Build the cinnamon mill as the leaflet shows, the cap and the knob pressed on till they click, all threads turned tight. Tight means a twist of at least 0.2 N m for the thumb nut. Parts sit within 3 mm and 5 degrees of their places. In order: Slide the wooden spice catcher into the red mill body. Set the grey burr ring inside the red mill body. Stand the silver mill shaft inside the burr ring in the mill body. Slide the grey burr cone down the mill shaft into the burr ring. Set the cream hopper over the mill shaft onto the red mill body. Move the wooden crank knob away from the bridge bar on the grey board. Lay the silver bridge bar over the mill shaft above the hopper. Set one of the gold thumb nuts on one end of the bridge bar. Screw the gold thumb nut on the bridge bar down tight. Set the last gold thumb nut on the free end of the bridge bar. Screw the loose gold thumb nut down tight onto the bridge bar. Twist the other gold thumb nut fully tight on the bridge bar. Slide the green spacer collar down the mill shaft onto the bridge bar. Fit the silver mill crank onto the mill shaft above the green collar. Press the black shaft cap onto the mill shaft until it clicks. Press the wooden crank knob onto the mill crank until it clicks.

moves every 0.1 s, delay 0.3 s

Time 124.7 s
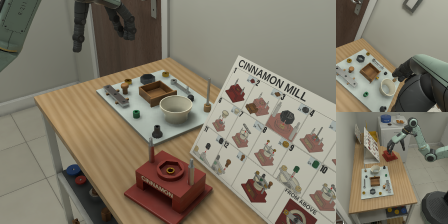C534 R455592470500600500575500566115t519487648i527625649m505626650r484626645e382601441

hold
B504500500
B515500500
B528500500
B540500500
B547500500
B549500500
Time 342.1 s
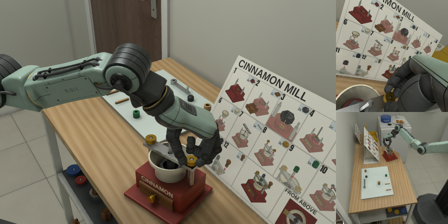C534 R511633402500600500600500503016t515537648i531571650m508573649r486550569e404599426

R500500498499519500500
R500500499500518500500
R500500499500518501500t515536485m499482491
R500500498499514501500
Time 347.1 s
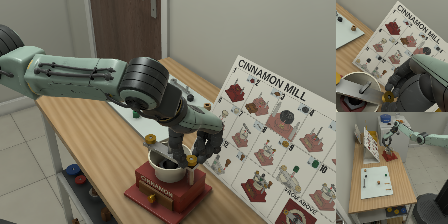C534 R511633402500600500583500556022t519534649i530576650m508573650r486548579e411579417

R500500500500518500500t503527491i498488495m499486494r500500496
R500500500500518500500t504535487i497484494m499482491
R500500500500518499500r500500496
R500499500499518500500t507534487m499481491r500500497
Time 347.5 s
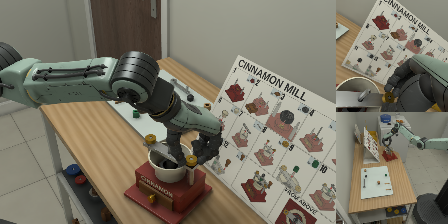C534 R511633402500600500594500534019t519534648i531573650m508573650r486548579e407591421

R500499499499518500500r500500497
R500500499500518500500t510534487r500501497
R500499499500518500500
R500500500500517500500t513534487r500501497
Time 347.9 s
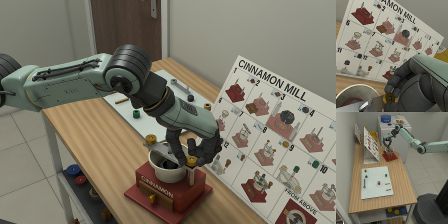C534 R511633402500600500600500507016t515536648i531571649m509573650r486549574e404599426

R500500501500510500500
Rt514534487i497485494r500501497
R500500501499501501500
Rt516534487r500502499
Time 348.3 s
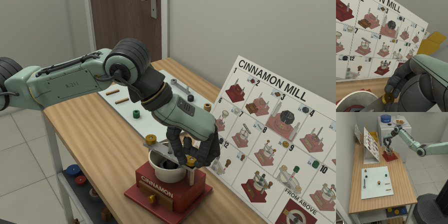C534 R511633402501600501598499480015t513537647i531571649m510571650r486550570e403603430

hold
Rt513527491i498489496m498486493
Rt504509498i499496499m499495498r500499500
Rt499500500i500501500m501500500
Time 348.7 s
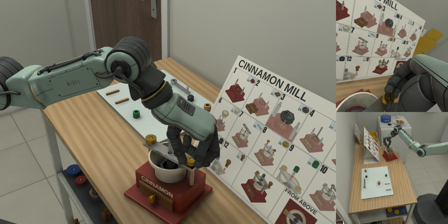C534 R511633402500600500597500477015t513537647i531571649m510571650r486551568e403603431

Rm500501500
Rt501500500i500501500
Rt501500500i500501500
Rt501497500i500503500m500502500
Rt504494500i500508500m500509499r500499503
Rt506492500i500510500m499513499r500499506
Rt505496501i500507501m499508500r500499506
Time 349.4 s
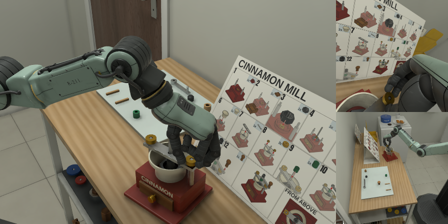C534 R511633402500600500597500477020t511534648i531573649m510573650r486551568e403602431

Rt503500501r500499507
Rt502501500m500499500r500499506
hold
hold
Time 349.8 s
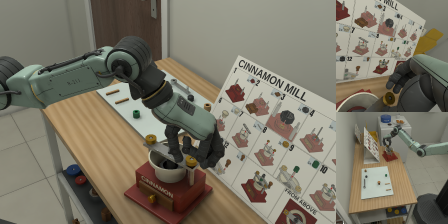C534 R511633402500600500597500477038t517527648i531583650m509585649r486550573e403603431

R500498500t501500500r500500501
R499490500
R499481500
R499470501500498500500
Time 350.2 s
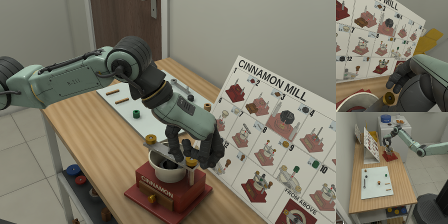C534 R511633402500600500597500477037t519528648i531584650m509584649r487549579e403603431

R497463503500495500500
R494474505499490500500
R491490507498485500500
R490499509498482500500
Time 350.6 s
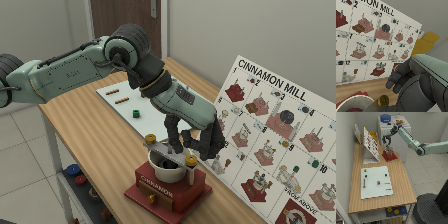C534 R511625402500600500598500478036t519528648i531584650m509584649r487549580e405600430

R491500509499482500500
R491500509499483500500
R490500508499482500500
R489500508499482500500
